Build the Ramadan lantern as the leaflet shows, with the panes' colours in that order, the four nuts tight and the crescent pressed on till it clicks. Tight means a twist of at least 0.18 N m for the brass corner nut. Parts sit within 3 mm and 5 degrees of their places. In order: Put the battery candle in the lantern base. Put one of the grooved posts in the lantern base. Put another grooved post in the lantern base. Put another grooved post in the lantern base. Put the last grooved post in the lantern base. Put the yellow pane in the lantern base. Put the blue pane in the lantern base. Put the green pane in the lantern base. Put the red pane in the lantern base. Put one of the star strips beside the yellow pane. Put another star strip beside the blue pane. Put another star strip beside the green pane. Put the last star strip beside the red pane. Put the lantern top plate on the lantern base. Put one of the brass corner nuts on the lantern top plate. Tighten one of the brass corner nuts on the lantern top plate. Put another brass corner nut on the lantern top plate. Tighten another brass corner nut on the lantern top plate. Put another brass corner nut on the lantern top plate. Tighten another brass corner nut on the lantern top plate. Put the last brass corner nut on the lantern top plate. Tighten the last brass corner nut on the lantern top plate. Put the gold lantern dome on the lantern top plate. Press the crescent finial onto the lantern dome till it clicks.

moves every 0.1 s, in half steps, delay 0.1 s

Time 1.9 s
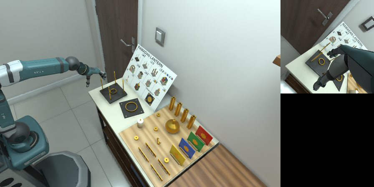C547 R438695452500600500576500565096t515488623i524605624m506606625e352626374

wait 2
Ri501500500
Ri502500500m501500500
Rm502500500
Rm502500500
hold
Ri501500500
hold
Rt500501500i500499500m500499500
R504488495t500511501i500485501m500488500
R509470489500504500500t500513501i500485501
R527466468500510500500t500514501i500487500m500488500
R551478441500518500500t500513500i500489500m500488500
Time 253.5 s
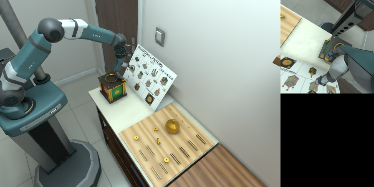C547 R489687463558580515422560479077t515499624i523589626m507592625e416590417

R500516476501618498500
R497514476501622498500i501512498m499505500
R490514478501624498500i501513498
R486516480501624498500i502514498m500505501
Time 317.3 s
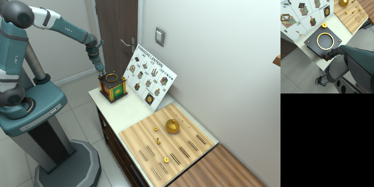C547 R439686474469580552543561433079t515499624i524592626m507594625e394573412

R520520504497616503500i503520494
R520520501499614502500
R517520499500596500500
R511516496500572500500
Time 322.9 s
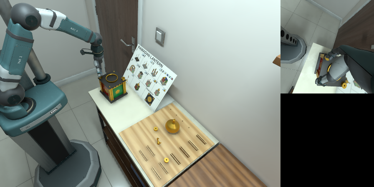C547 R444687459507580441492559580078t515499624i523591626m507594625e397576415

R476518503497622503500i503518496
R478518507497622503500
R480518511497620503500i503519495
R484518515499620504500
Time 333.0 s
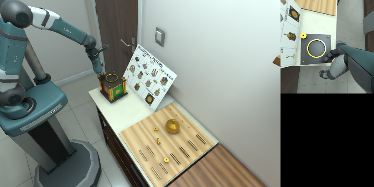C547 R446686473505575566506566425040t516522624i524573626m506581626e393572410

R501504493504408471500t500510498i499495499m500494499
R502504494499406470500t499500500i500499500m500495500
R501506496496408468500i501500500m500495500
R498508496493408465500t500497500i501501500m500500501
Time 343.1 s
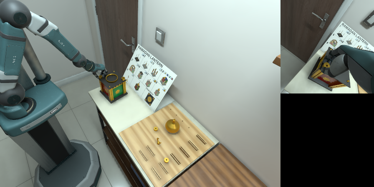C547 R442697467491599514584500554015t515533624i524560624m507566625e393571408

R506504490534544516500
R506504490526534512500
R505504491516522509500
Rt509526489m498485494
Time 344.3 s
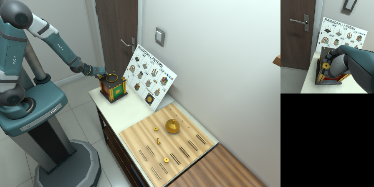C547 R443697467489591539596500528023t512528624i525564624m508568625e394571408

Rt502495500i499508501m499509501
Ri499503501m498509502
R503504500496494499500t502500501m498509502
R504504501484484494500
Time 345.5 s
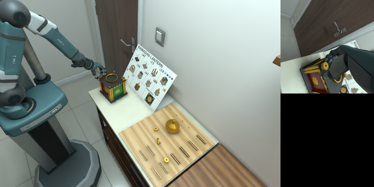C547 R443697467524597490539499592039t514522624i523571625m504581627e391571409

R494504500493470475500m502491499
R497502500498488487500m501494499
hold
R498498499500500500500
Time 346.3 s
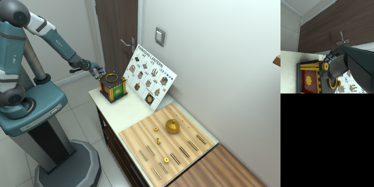C547 R442697467540591492521500598034t514522624i523571625m506571626e391571410

Ri500495500m500494500
Rt500505500i500501500m500494500
Rm500494500
Rt500502500m500499500
Rt501509497i499493498m500494497
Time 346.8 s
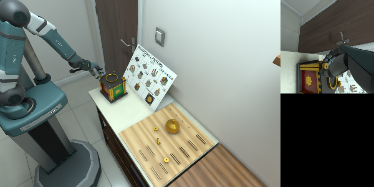C547 R442697467540591492521500598023t515528625i524569626m507564627e391571410

Rt502518494i499488497m499490495
R501500498502504504500t501512496i499491498m499492496
R501498498502512513500t501514496i499491498m499492496
R506498500506524521500t502517495i498491498m500490496
R508498497511538530500t503520493i498490497m500489495
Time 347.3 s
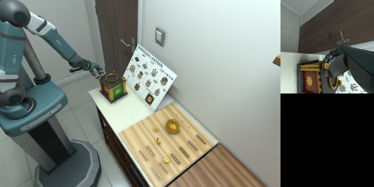C547 R442697467536593491525500597021t514529624i524567625m506564625e391571410

R510496495515548534500t505523492i498489497m500488495
R512496495518552534500t507526491i498488497m500486494
R511498494522554532500t509526490i497487496m499485493
R511498491525558529500t510527490
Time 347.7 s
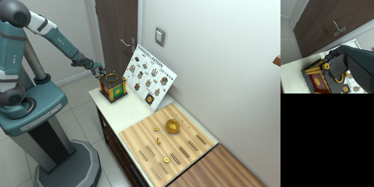C547 R442697468512599493553500585020t510530624i526565625m506564625e391571409

R512500489528558529500i498491497m499483493
R510500488530556526500t501523491i499493498m500482493
R509502487531554522500
R507504485534550519500
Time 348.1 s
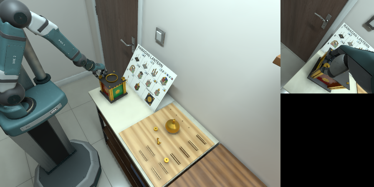C547 R442697468492599512581500558014t516533624i524558624m507564625e393571408

R505504485531544516500t503525490m498483493
R503506487526534512500
R503506487518520507500
R500506487507510504500
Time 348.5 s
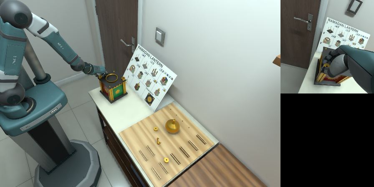C547 R443696468489593536595499531011t519534623i523556623m507564625e394571408

hold
hold
Rt499518494i499497499m499488496
Rt500506498i500499500m500496499
R501504490t500499500i500501500m500501500
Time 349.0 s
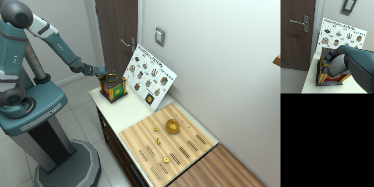C547 R443696468490591540596499527011t519534623i523556623m507564625e394571408

Rt500497500i500503500m500503500
Rt499496500i500505500m499505500
Rt496494500i500508501m499507500
Rt495493500i500510501m499507500
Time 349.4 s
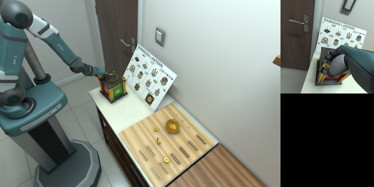C547 R443696467490591540596499527018t520530624i524560624m508566625e394571408

Rt496496500i499509501m498507501
Ri500504501
Ri500500501m498506502
R501504498
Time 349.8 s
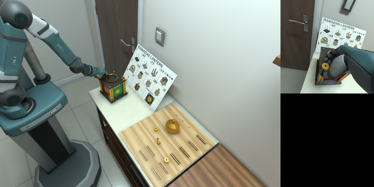C547 R443696467490591540596499527031t515524624i523571625m507569624e394571408

R501502498i500499500m498507502
R501498498
R501494498
R500490500
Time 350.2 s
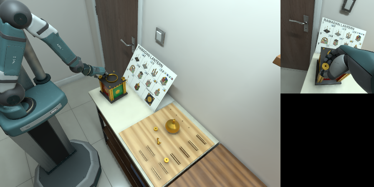C547 R443696466490591540596499527031t515524624i524569626m506570625e394571407

R500486500
R500484500
R500484500m501496500
R500488500m502494499
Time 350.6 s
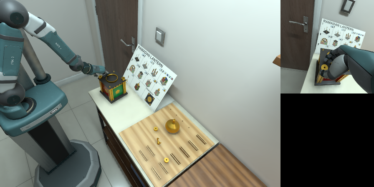C547 R443693466489591540596500527033t515524624i524569626m505575626e392569405

R500494500
hold
Rm500499500
hold
Rt500499501i500501500m500501500
R500498500
R499498502498498499500t500499500
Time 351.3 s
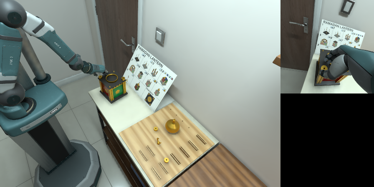C547 R443692466489591540596500527031t515524624i524570626m507570625e391569404

R499498502491486492500
R497500503482470481500
R498500506470452471500
R495500506462438462500
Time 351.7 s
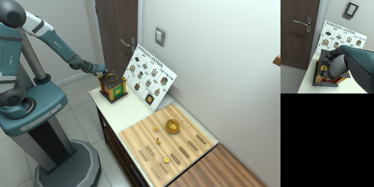C547 R443692467491594533593496536033t515523624i524570626m507571625e390569404

R493500505457430458500
R492500506459428456500
R492502506459428456500
R490502505460430455500
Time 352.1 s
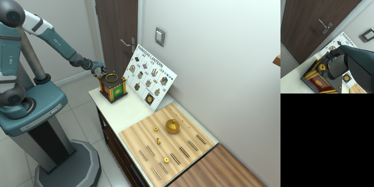C547 R443692466511599505564489576033t515523624i524570626m507571625e389568405

R492504503466440463500
R493506502475456473500
R497514500486478485500
R497518500497492495500
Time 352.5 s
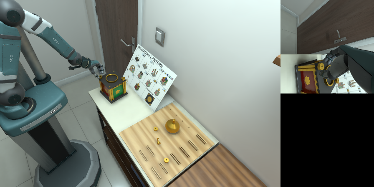C547 R443692467537592492525499597033t515523624i524570626m507571625e388569406

R499518502
R498516499
R500512500
R500508500
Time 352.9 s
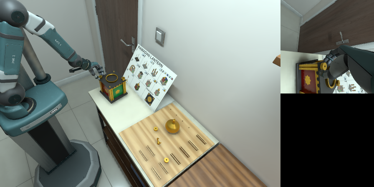C547 R442696467540591492521500598033t515523624i524570626m507571625e390570409

R500504500
hold
hold
hold
Rt500504500i500494500m500495500
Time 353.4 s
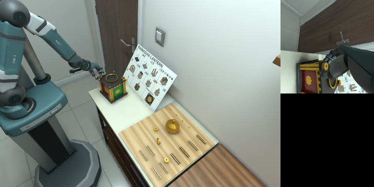C547 R442697467540591492522499598033t515523624i524571626m507571625e391571410

hold
Rt500504500i500493499m500495500
Rt500504500i500492499m500495500
Rm500495500
Rt500501501i500493500m500495500
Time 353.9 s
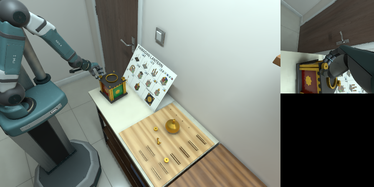C547 R442697467540591492522499598023t515527624i524566626m507565625e390571410

Rt500499500i499493499m500500499
Ri499492499
Ri499491499
Ri499491499
Ri499490499
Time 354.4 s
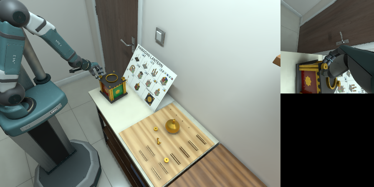C547 R442697467540591492522499598022t515526625i525562627m507564625e390570410

Rt500502500i499490498
Rt501512497i498489496m499496498
Rt502523494i496485494m499491497
R502506494497502503500t503530489i495482492m499488495
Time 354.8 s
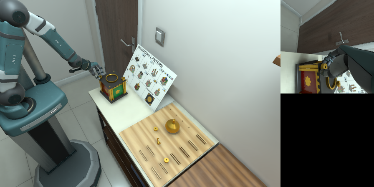C547 R442696467540591492522499598018t515527624i525559627m506562624e390570409

R505506497499510510500t503528490
R508506497503520518500t504528489i496481492m500487495
R511504496508536528500t504529489i497482493
R514502496514548536500t505529489
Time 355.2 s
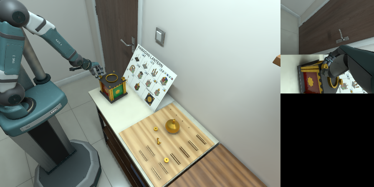C547 R442697467531595491531499595016t513529624i523557626m507562624e390570409

R514502493520558538500
R512502492523560538500t508529489i496486494m498486494
R512502492522552530500
R509502492517540520500t512528489
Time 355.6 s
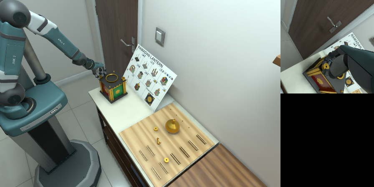C547 R442697467503600498565500576014t508530623i524555626m506563625e392571409

R508502494509522511500
R507502495505510504500t514527490m500485493
hold
Rt515528490
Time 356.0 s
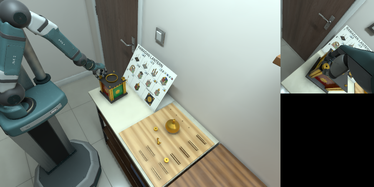C547 R442697467497600504574500567014t508530623i524556626m506563625e392571408

R507502495502504501500
R507502495506512505500t516528489m498484493
R507502492511522509500
R508502491519534514500
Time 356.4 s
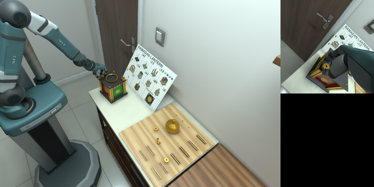C547 R443697467495600507577499564014t509530624i524556626m505563625e392571408

R508504488525542517500
R508504488530546518500
R506504487531544516500t516528489i496483493m501485493
R506506487526534512500t510527489
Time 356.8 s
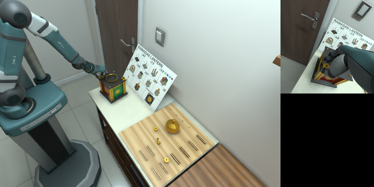C547 R443697467489596526591499541012t520532624i524555626m504562624e393571408

R503506484519524509500t498520492m501485494
R498504487512514505500t491513495i497487495m500490497
Ri497487495
Rt492511496i497487495m499491497
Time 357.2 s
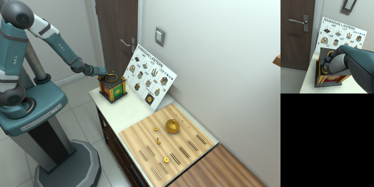C547 R444697467490591540596499527000t527547619i523551625m507556623e394571408

Rt492512495i497485494m499490496
Rt495512495
Rt494504498i497492496m499495497
Rt492489503i496504499m499506500
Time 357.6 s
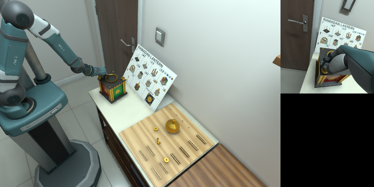C547 R444697467490591540596499527000t528547620i528553626m507555624e395571408

Rt490479505i499516501m499513502
R495504493t490478505i501513500m500513502
Rt489476505i499511500m500513502
Rt487477504m499510501
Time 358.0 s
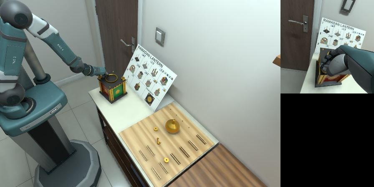C547 R444696467490591540596499526014t526536622i525566626m507565625e394571408

Rt486484501
Rt494497500m498508502
Rt500505499m498508502
Rt503507500
